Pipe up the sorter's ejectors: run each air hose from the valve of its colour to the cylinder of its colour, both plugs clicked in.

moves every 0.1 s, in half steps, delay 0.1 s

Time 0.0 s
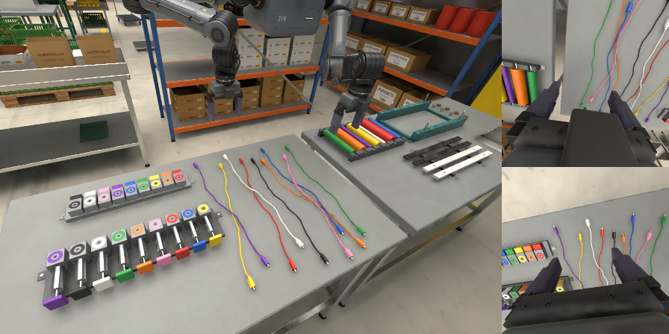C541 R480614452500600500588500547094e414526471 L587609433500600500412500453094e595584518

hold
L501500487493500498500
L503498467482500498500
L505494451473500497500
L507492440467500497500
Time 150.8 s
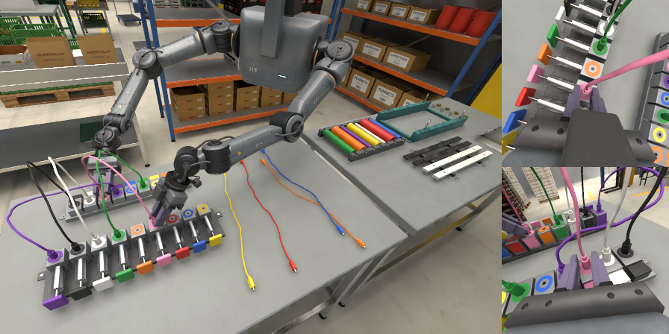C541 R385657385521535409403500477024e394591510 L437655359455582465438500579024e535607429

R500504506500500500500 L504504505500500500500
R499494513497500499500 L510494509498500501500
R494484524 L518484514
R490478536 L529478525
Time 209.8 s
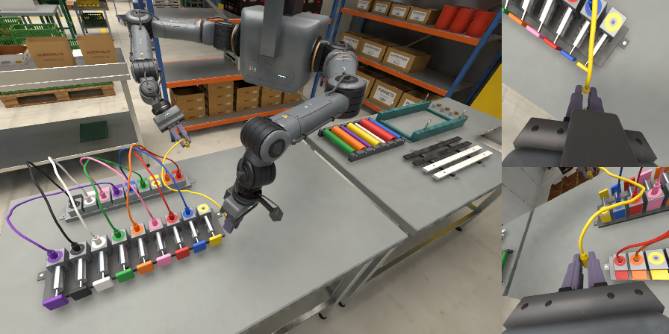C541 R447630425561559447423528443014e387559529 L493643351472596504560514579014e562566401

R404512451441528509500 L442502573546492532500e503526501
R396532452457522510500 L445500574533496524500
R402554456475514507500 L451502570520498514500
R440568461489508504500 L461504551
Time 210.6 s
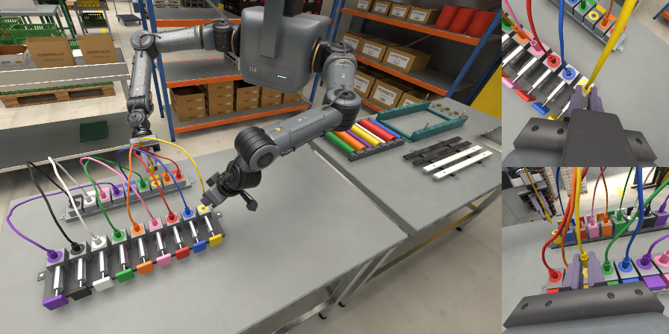C541 R421647407544534417412499453014e388578529 L473645375451582531553500585014e563575401

L493502505
hold
hold
hold
hold
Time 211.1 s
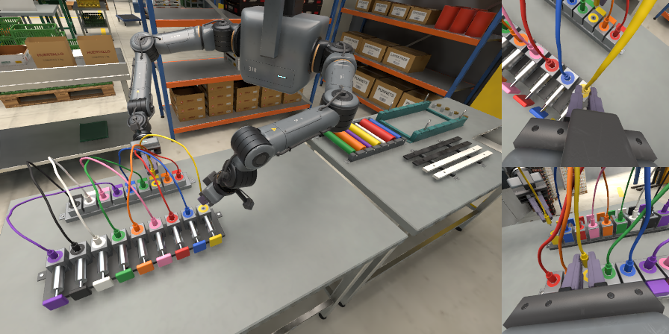C541 R422648405544535417412499453014e389579526 L471645376451582531553500585014e562576402

R502516499e503504486 L498516501
R501530497499500498500 L497530499499500498500
R502530499 L498530501
R500522500 L500520500
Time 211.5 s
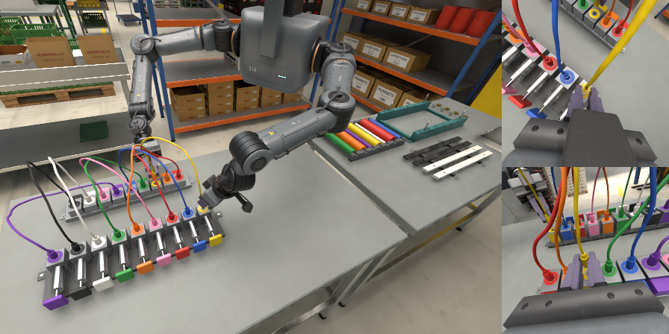C541 R422652405544534417412500453014e389581524 L471649376452582530553500585014e560577402

R500514500 L500514500
R500510500 L500512500
R501512502503500501500 L501512502
R501516504504500500500 L503514503501498497500
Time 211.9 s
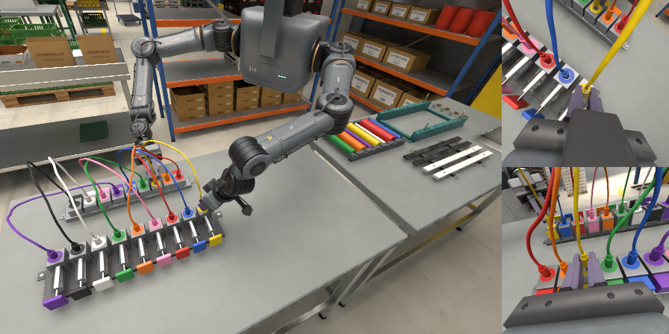C541 R422655405544534417412500453014e390583523 L471653376452582530553500585014e559579403

R501512504
L501510504499500498500
hold
hold
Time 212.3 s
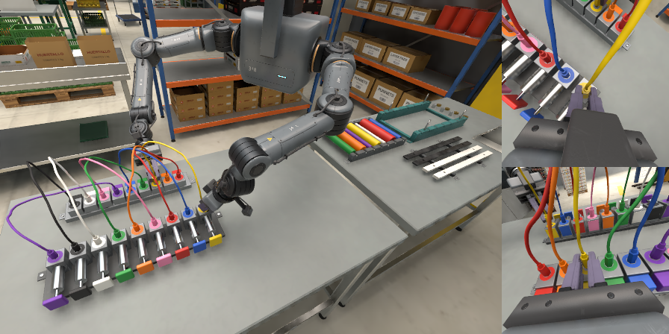C541 R422656405544535417412500453014e390583522 L471653376452582530553500585014e560579403

R502516506504500500500 L504514505
R504524509507500502500 L505520507501500497500
R502530512 L508526510500500496500
R504536516509500501500 L509532512500500494500
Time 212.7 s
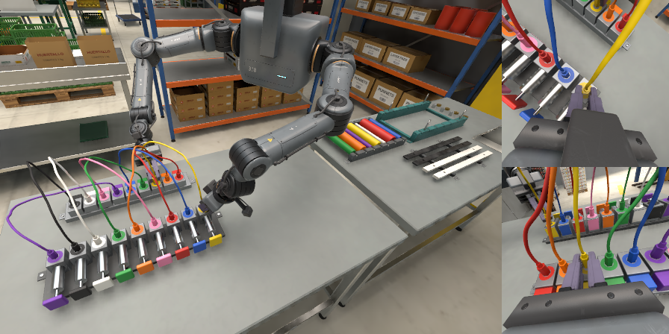C541 R422657405544535417412500453014e390583522 L471654376452582531553499585014e560580403

R504542518 L511536513
R504546518 L511532513500500494500
R505538519510500503500 L511532513
hold
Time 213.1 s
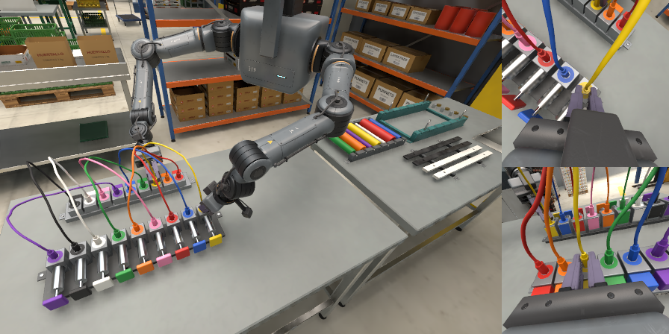C541 R422658405544534417412501453014e390585522 L471655376451582531553500585014e560581403

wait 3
R504522511507502502500 L511534513
R503510507503500501500 L509536512
R502506506503500501500
hold
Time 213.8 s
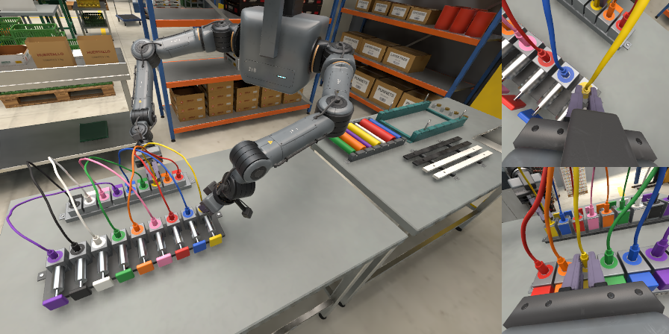C541 R422658405544534417412500453014e390585522 L471655376451582531553500585014e560581403

hold
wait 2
R501502502 L504518505498500494500
R499500498500500500500 L498504501499500498500
R499496496 L497498499
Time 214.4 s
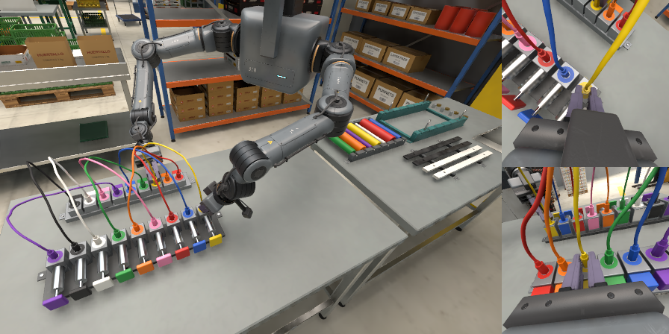C541 R422658405544534417412500453014e390585522 L471655376451582531553500585014e560581403

R499494496498500501500 L497494497498500501500
hold
hold
hold
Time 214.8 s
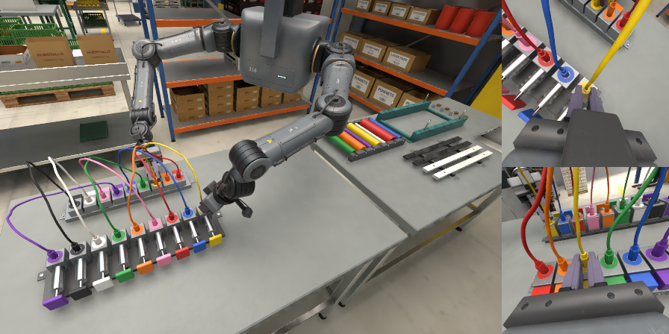C541 R422658405544534417412500453014e390585522 L471655376452582530553500585014e559580403

R499498498500500500500 L499498498500500500500
hold
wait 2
R497498499498500501510 L499498498500500500510
hold
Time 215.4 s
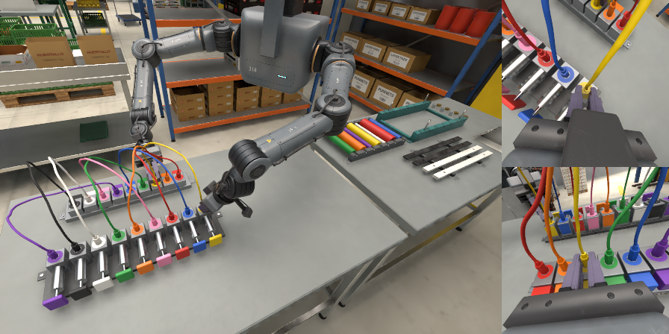C541 R422658405544535417412500453014e390584522 L471655376452582530553500585014e559580403

hold
hold
hold
R500504500
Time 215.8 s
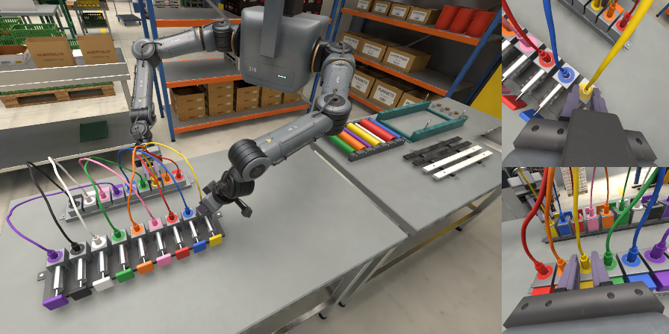C541 R422657405544534417412499453024e390584522 L471654376452582530553500585024e559580403

R500502504 L504502499
R494494513499500498500 L512496491501500502500
R487484522 L522486483
R482474532 L531474480
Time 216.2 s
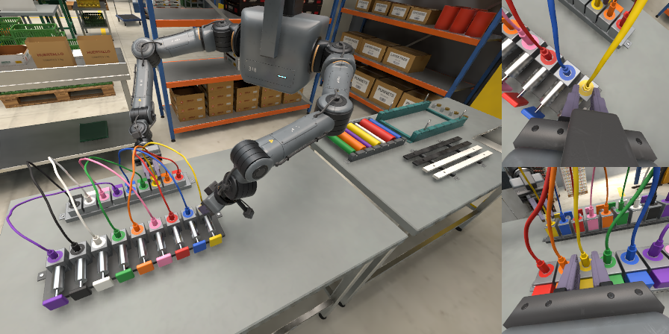C541 R421656407544534417412500453024e390584523 L473653374451582530553500585024e560580403

R483466534 L531466480
R489456521 L519462488
R496440512 L512454491
R496418518 L522438483
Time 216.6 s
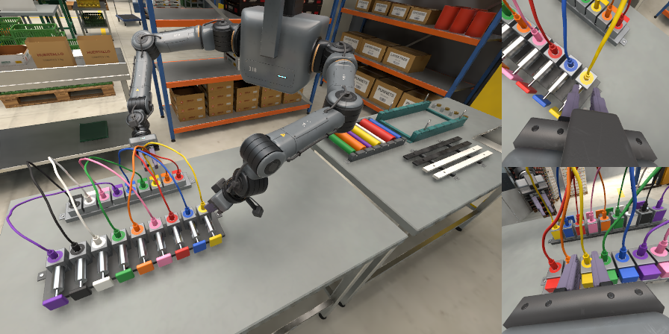C541 R418647412544534417412500453024e388579532 L478645371451582530553500585024e564576401

R494416536 L543436471e527454492
R494442558503500501500 L567454456499502498500e526448495
R495472570502500499540 L578478447499502498540e520456497
R492490569499500498540 L576492446500500500540
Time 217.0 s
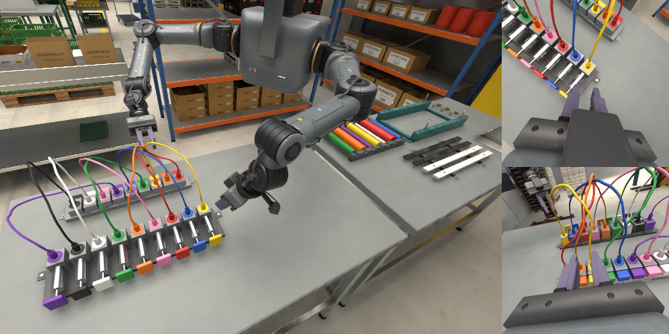C541 R417632422544535417411500454024e386571546 L489634363452582530554500584024e569567400

R492498559497498499540 L564498454501500502540
R496500540498498501540 L544500469500498500540e506488500
R498500522500500500540 L525502482500498500537e506490500
L512502491e502498499
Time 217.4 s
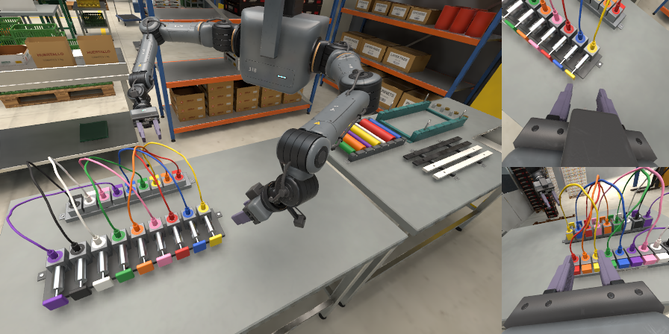C541 R415632434544534417412500453051e388571559 L501633354451582530553501585054e572562400

Le500500500
R500500500
hold
hold
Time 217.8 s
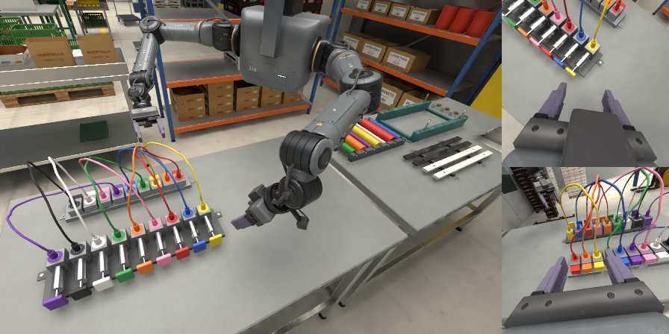C541 R415632434544533417412500453070e388570560 L502633353451582530553501585070e572562400

hold
hold
hold
hold
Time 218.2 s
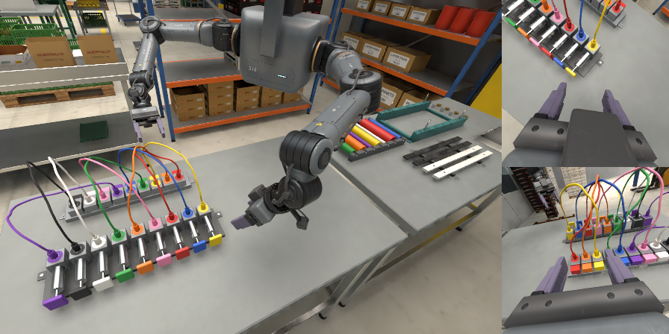C541 R415632434544534417412500453070e388570560 L502633353451582530553501585070e572562400

hold
hold
hold
hold
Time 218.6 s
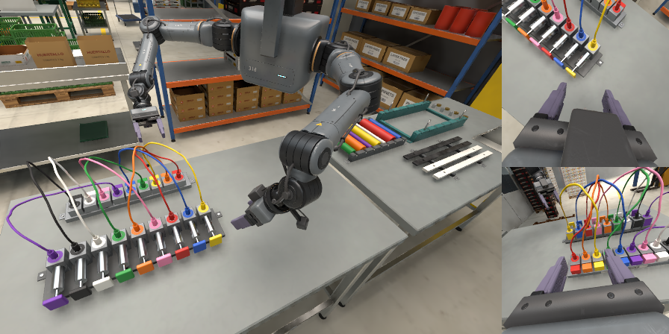C541 R415632434544534417412500453070e388570560 L502633354451582530553501585070e572562400

done
